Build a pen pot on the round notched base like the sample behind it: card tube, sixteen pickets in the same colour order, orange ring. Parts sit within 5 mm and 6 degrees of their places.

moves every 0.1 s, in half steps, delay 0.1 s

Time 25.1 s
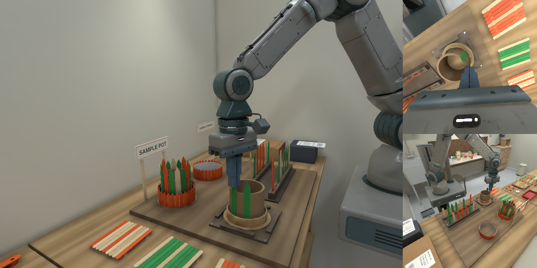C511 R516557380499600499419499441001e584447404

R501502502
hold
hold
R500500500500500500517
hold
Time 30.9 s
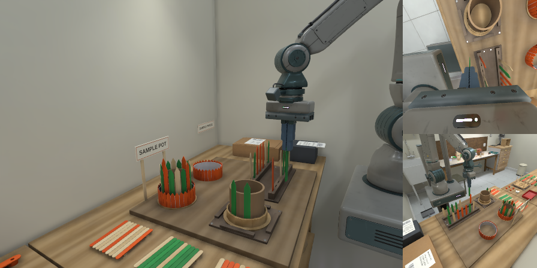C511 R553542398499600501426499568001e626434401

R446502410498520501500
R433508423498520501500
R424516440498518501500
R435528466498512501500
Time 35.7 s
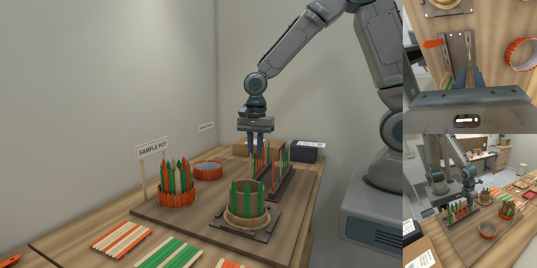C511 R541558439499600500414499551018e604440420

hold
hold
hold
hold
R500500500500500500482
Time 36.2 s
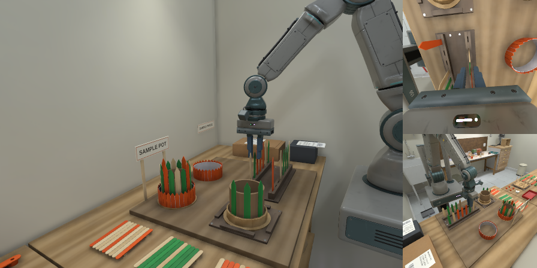C511 R541558438499600500414499551018e604440420

hold
hold
hold
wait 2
R501480502
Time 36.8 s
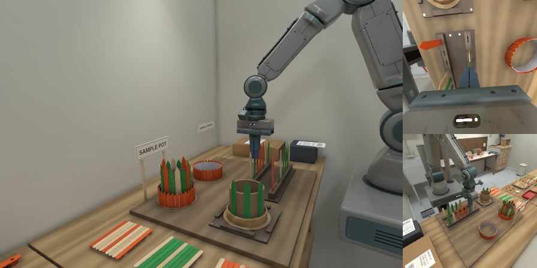C511 R541558438499600500414499551001e604440420

R498458501
R487444500
R471444495500496500500
R448452477500488500500
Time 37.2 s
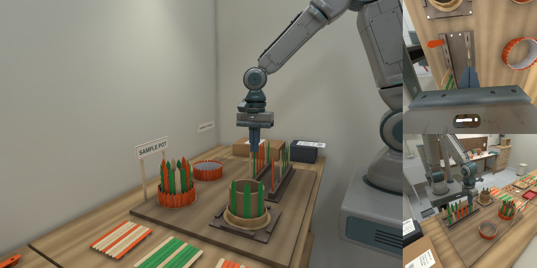C511 R539549438499600500414499551001e608438417

R432462453500484500500
R429476435500482500500e463510489
R435486422500480500500
R443492413500480500500
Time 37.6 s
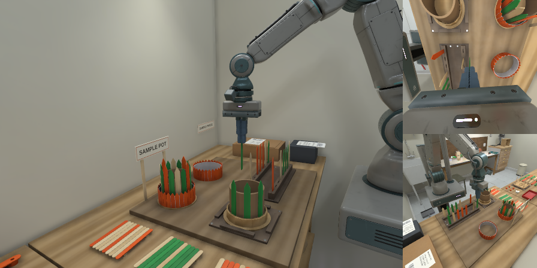C511 R525542428499600500409499540001e601440415

R448496410500480500500
R453500406500480500500
R460504403500482500500
R473510404500482500500
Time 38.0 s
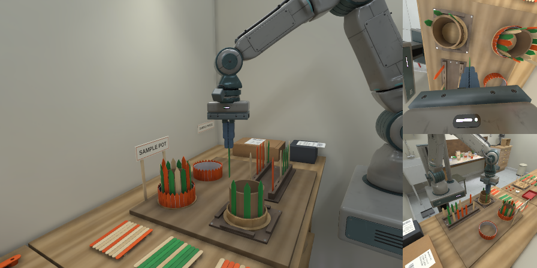C511 R515542408500600500404499526001e592443412

R486514406498482501500
R499524427499486503500
R507532456
R507532481
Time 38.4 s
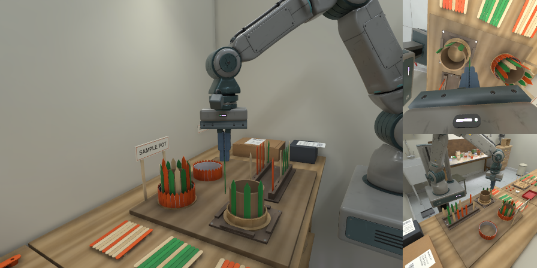C511 R513546390499600500401499516001e588445408

R503522495
R503512501
hold
hold
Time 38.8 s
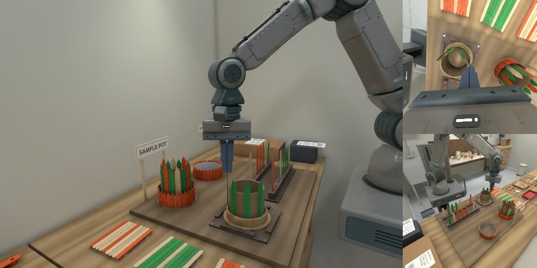C511 R513550388499600500401499516001e587446408

hold
hold
R502504499
R506508498
R506514500
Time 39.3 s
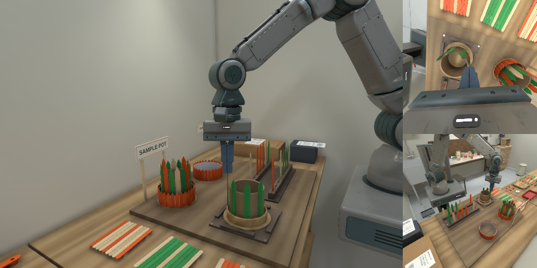C511 R514551388499600500401499516001e587446408

R503518501
R500524500
R500526500
R500520500
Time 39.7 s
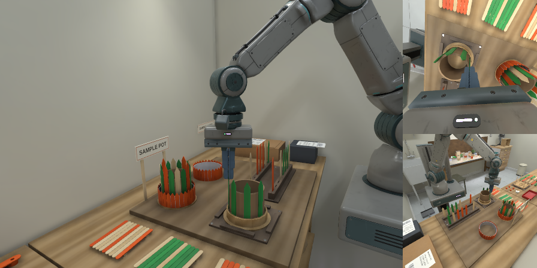C511 R514556388499600500401499516001e585447408

R500514500
hold
hold
hold
R500502500499500498517
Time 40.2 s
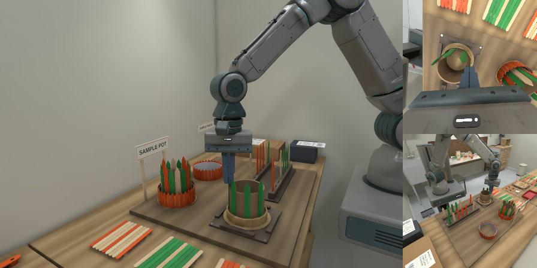C511 R514558388499600500401499516001e584448408

hold
hold
R500498500
hold
hold
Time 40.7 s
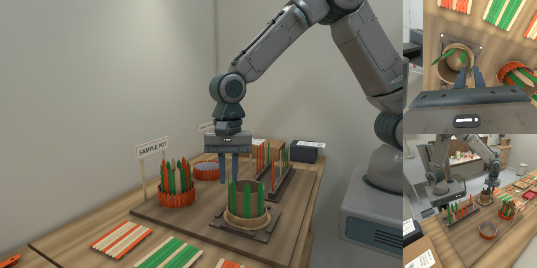C511 R514558388500600500401500516018e583448408

hold
R500478500
R503458503
R521448520501504502500
R540450540500510500500
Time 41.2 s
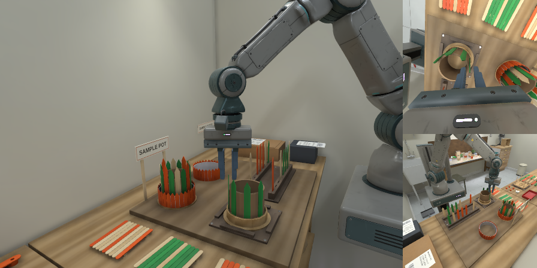C511 R514552389499600500401499516018e589445408

R559468559500512500500
R569490570500514500500
R573500575502516499500
R573500575502516499500
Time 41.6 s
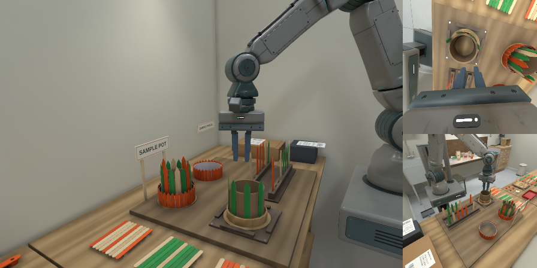C511 R527547402499600500403499526018e603439410

R575500575500514500500
R575500575500514500500
R573500575499514498500
R573500575501514497500
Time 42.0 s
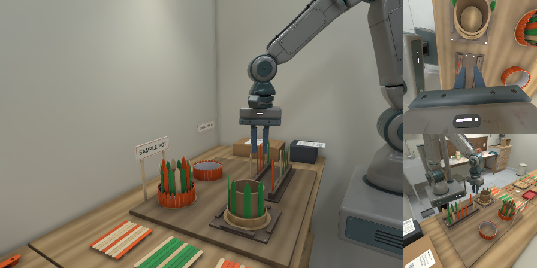C511 R543547418498600500407498536018e616435408

R573500575502516499500
R574502573500516500500
R571514572500514500500
R563530566502514499500
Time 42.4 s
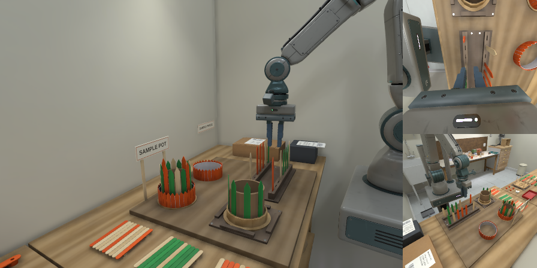C511 R559547434498600500411498546018e624434407

R544542545502510499500
R522548522
R507540508499502498500
R503526503
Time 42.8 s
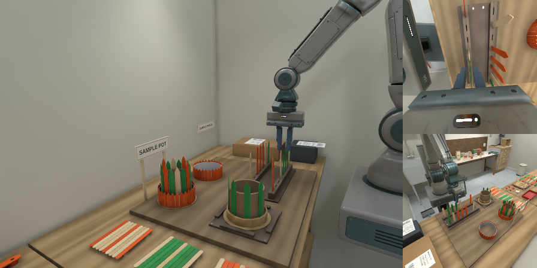C511 R567556443499600501414498551018e620435411

R500512500
hold
hold
hold
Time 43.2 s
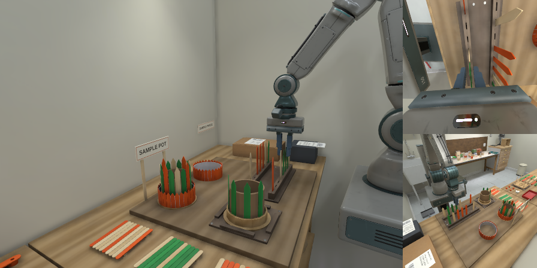C511 R567558443499600501415499552018e619435412

hold
R500500500500500500482
hold
hold
hold
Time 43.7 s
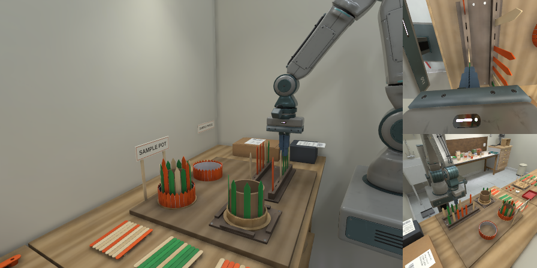C511 R567558443499600501415499552001e619435412

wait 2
R500478500
R501456497
R508442485501498502500
R510442467500494500500
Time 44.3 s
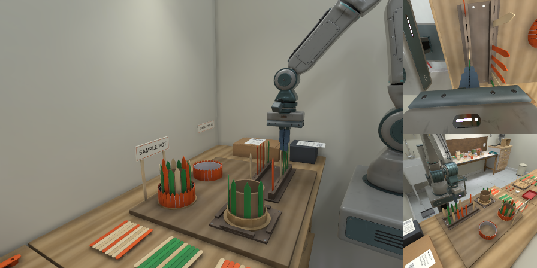C511 R567551442499600501414498552001e625434407

R499452437500488500500
R479464414500484500500
R461478405499482498500
R449488407499480498500
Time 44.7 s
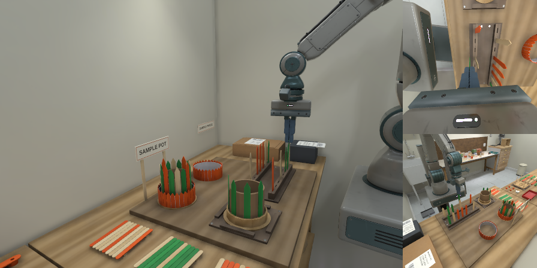C511 R564542425499600501409498542001e633434400

R441496410500480500500
R437498409500482500500
R437500409498482501500
R437504409498482501500
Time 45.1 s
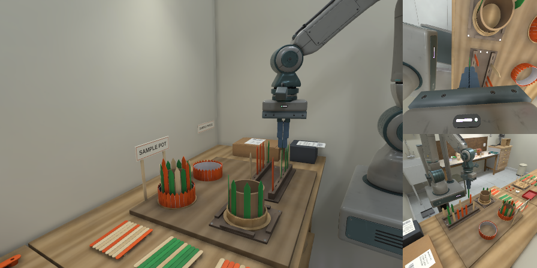C511 R551542405499600501404499529001e625434402

R440508410498480501500
R443514413498482501500
R453524433500486500500
R469532455500492500500
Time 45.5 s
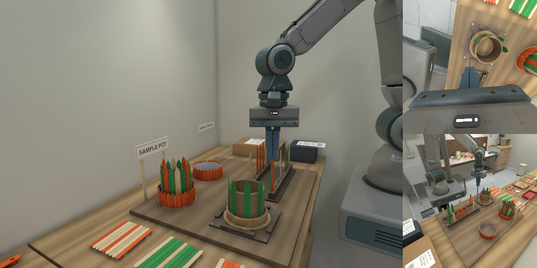C511 R539545387500600501401499516001e610437405

R483530478
R494524494
hold
R501504502
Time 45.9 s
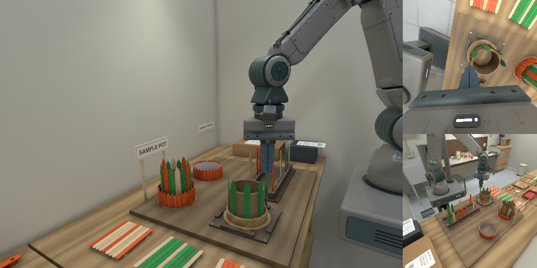C511 R537550385500600501401500515001e604438406

hold
hold
hold
R496502501
R494508500
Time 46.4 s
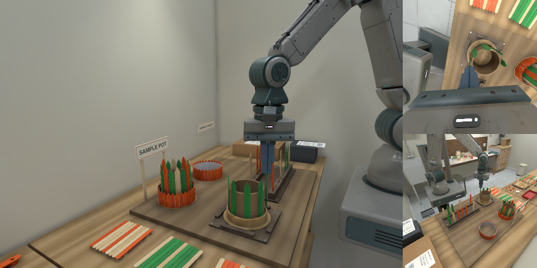C511 R536550385499600500401499515001e604438406

R494514500
R498518501
R500522500
R500524500
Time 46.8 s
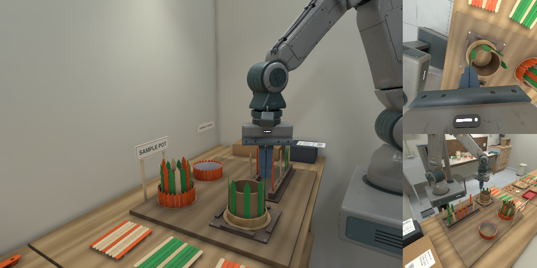C511 R536554385499600500401499515001e601439406

R500522500
R500516500
hold
hold
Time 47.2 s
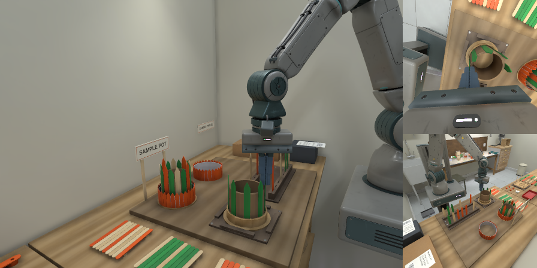C511 R536558385499600501401499515001e598440407

hold
R500500500500500500517
hold
hold
hold
